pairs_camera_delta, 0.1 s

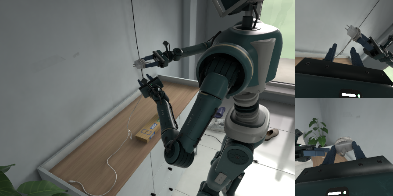R -12 -197 1171, -89 29 -35, -45 -65 61, 50. L -19 -101 1117, -39 -50 77, 83 -55 7, 44. Base. Camera 809, -8 -86 -50

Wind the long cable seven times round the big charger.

R: position x=+0 y=+0 z=+0 rotation rx=-0.1 ry=+0.0 rz=+0.1 grip=-38 | L: position x=-7 y=-8 z=-4 rotation rx=+14.6 ry=+12.5 rz=-16.8
